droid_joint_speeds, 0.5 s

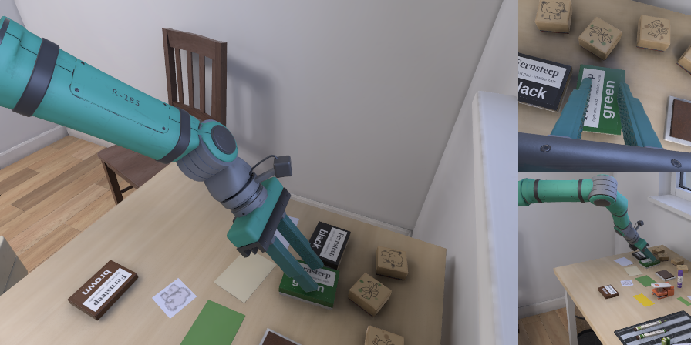R joints 84 96 -130 98 34 -35 -86, 567 -515 797, 50 -39 -77, -61 -79 0, 36. Camera 384 -813 1261, 24 77 -59, 95 -30 -1

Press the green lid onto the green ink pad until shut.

[-0.01, -0.08, -0.02, -0.07, -0.06, 0.01, 0.01, 0.72]
